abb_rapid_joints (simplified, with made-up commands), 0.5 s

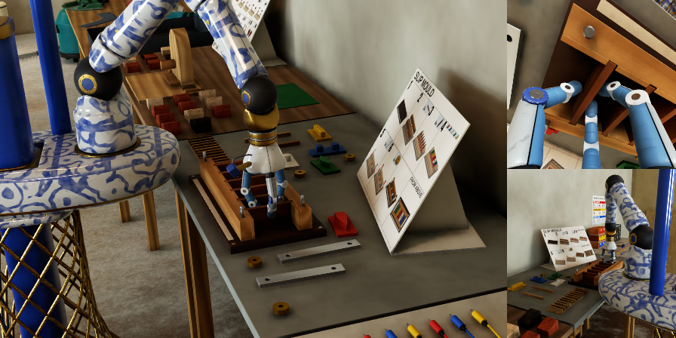R joints 26 39 -22 105 22 39 -157, 395 -316 916, 1 -1 -100, -11 99 -1, 22, tips 0 -24 146, 14 8 147, -15 8 146. Torso joints 595. Base. Camera 174 -1885 1638, 12 92 -37, 99 -15 -7
MoveAbsJ [26.1,39.1,-22.2,105.5,22.1,39.0,-157.1], v10, fine, tool0;
g_MoveTo 21.8;
Set_thumb [0.0,-23.5,146.1];
Set_index [14.4,8.3,147.0];
Set_middle [-14.7,7.9,146.3];
Set_torso [594.6];
Set_base [0.0,0.0,0.0];

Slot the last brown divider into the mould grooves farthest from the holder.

g_MoveTo 26.1;
Set_thumb [0.0,-33.9,147.3];
Set_index [13.9,7.9,146.9];
Set_middle [-12.9,7.1,147.2];
Set_base [-0.1,0.0,0.0];
